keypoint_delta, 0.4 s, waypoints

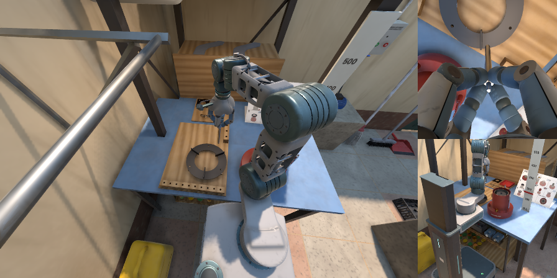R 54 497 472, 0 100 1, 34 -1 94, 6, tips 0 -11 158, 14 0 157, 0 14 158, -12 0 156. Base. Head 7 53. Camera 793, 0 79 61, 100 0 0

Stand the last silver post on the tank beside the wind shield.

R604496396504500503493500493t500510495i486500492m500484491r512500493 B500500500
